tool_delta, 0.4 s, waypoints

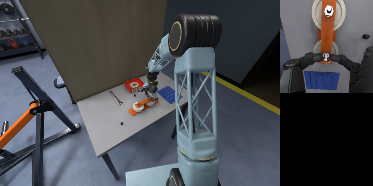R 84 723 700, 0 100 -1, -56 1 83, 18, tips 0 -22 158, 30 122 159, 0 19 160, -30 124 158. Camera 788, 0 69 73, 100 0 0

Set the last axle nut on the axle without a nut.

R491508458500500500504t500498500i500503497m500502500r500501499
